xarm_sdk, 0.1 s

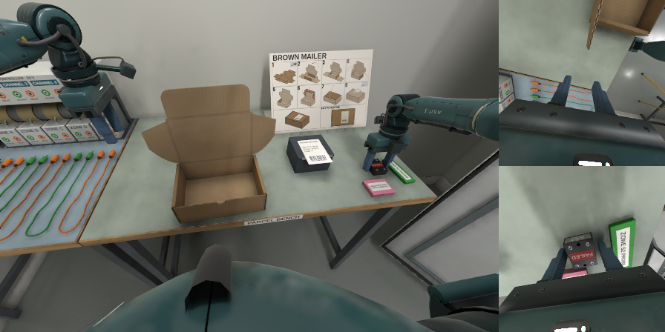R 495 -506 865, -17 0 -99, -1 -100 0, 58. L 534 256 1059, -1 1 -100, -100 -3 1, 40. Base. Head -8 46. Camera 109 -12 1332, 69 -10 -72, -15 -99 0
right.set_servo_cartesian([494.6, -505.9, 865.2, 179.9, 9.5, -0.5])
right.set_gripper_position(450)
left.set_servo_cartesian([533.6, 256.1, 1058.6, 179.5, 0.6, -88.1])
left.set_gripper_position(309)
base.move(0.0, 0.0, 0.0)
head.move(-8.5, 45.7)

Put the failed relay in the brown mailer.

right.set_servo_cartesian([494.5, -505.9, 865.1, 179.8, 9.4, -0.5])
right.set_gripper_position(427)
left.set_servo_cartesian([533.4, 255.9, 1058.5, 179.5, 0.6, -88.1])
base.move(-0.1, 0.2, 0.0)
